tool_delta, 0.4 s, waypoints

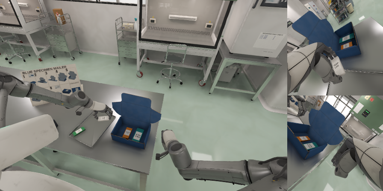R 134 730 422, -2 97 26, -9 -26 96, 0, tips 23 48 87, 19 51 134, 7 47 81, -11 44 72. L -262 767 624, 2 100 8, -99 3 -15, 70, tips 12 -7 134, 25 -93 136, 7 -94 135, -11 -88 131. Base. Camera 894, 2 66 75, 100 -3 0

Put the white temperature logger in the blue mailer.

R500500500t500500501i500501501m500500499r500500500 L532435498503501531485t500482499i499511500m500508499r500499500
